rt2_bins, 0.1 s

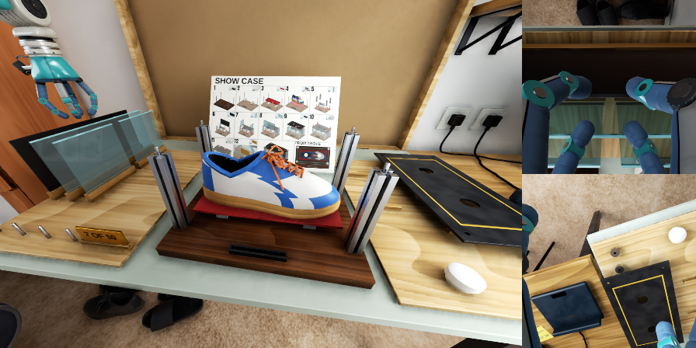R 362 -333 312, 1 0 -100, 69 73 1, 126, tips 0 -71 123, 96 0 108, 0 71 123, -96 0 109. L 364 714 186, 1 -3 -100, 42 91 -2, 39, tips 0 27 123, 27 0 123, 0 -26 123, -27 0 123. Base. Head 28 32. Camera 156 42 293, 76 39 -52, 46 -89 0

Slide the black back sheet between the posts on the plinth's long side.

0 128 128 128 128 128 128 0 128 128 128 128 128 128 128 128 128 128 128 128 128 128 128 128 128 128 174 128 128 128 128 128 128 128 128 128 128 128 128 128 128 128 128 128
